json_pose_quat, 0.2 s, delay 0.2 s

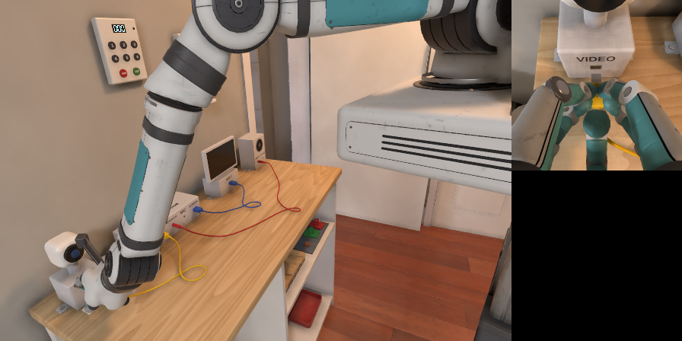R 575 496 44, 75 14 -65, -38 -71 -59, 17, tips 0 -14 146, 13 -4 148, 9 10 147, 13 -17 94, -11 -5 146. Base. Camera -38 570 512, 67 -63 -39, -71 -70 -9
{"arm": {"position": [0.575, 0.496, 0.044], "rotation": [0.215, -0.851, 0.314, -0.361], "gripper": 0.017, "thumb": [0.000, -0.014, 0.146], "index": [0.013, -0.004, 0.148], "middle": [0.009, 0.010, 0.147], "ring": [0.013, -0.017, 0.094], "little": [-0.011, -0.005, 0.146]}, "base": [0.000, 0.000, 0.000]}

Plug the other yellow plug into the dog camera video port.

{"arm": {"position": [0.581, 0.498, 0.044], "rotation": [0.213, -0.850, 0.312, -0.367], "gripper": 0.001, "thumb": [0.000, -0.013, 0.146], "index": [0.013, -0.003, 0.148], "middle": [-0.004, -0.003, 0.136], "ring": [0.013, -0.017, 0.093], "little": [0.006, 0.003, 0.134]}}
